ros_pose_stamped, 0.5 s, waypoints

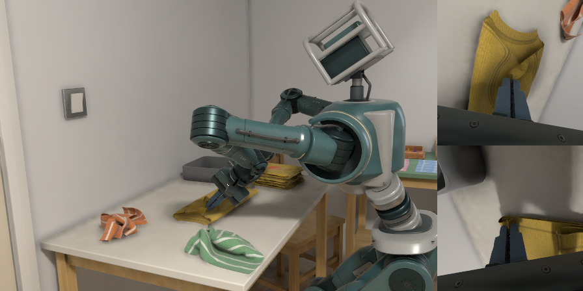R 493 -86 803, 70 0 -71, -71 0 -70, 3. L 431 159 812, 71 1 -71, 71 0 71, 2. Base. Camera -171 1264 1237, 45 -87 -19, -89 -45 -4
right_pose: {position: {x: 0.4931, y: -0.0865, z: 0.8025}, orientation: {x: -0.654, y: 0.655, z: -0.268, w: 0.268}}
right_gripper: {position: 0.0030}
left_pose: {position: {x: 0.4312, y: 0.1593, z: 0.8117}, orientation: {x: 0.652, y: 0.656, z: 0.274, w: 0.265}}
left_gripper: {position: 0.0025}
base: {forward: 0.0000, left: 0.0000, turn_left: 0.000}

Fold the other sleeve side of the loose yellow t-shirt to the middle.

right_pose: {position: {x: 0.4922, y: -0.0863, z: 0.8043}, orientation: {x: -0.653, y: 0.655, z: -0.268, w: 0.268}}
right_gripper: {position: 0.0139}
left_pose: {position: {x: 0.4302, y: 0.1595, z: 0.8128}, orientation: {x: 0.652, y: 0.655, z: 0.274, w: 0.265}}
left_gripper: {position: 0.0158}
base: {forward: -0.0001, left: 0.0002, turn_left: 0.000}
